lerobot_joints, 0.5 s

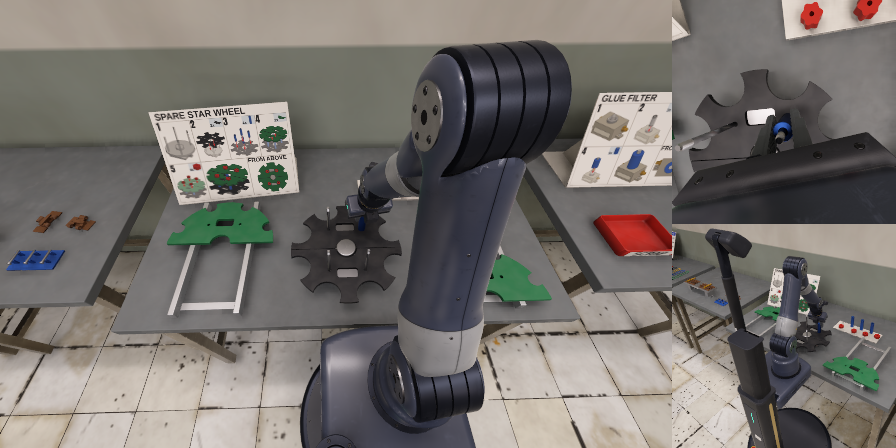R joints -6 30 110 2 20 -4, 479 49 114, 32 5 -94, 14 -99 0, 21. Torso joints 539. Base. Head -3 54. Camera 14 150 734, 58 -3 -81, -5 -100 0
{"j1.pos": -6.2, "j2.pos": 30.3, "j3.pos": 110.3, "j4.pos": 2.4, "j5.pos": 20.2, "j6.pos": -3.9, "grip.pos": 19, "t1.pos": 539.1, "forward.pos": 0.0, "left.pos": 0.0, "turn_left.pos": 0.0, "pan.pos": -3.0, "tilt.pos": 54.5}

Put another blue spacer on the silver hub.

{"j1.pos": -6.1, "j2.pos": 30.3, "j3.pos": 110.4, "j4.pos": 2.4, "j5.pos": 20.2, "j6.pos": -3.9, "grip.pos": 36, "t1.pos": 539.0, "forward.pos": 0.0, "left.pos": 0.0, "turn_left.pos": 0.0, "pan.pos": -3.0, "tilt.pos": 54.5}
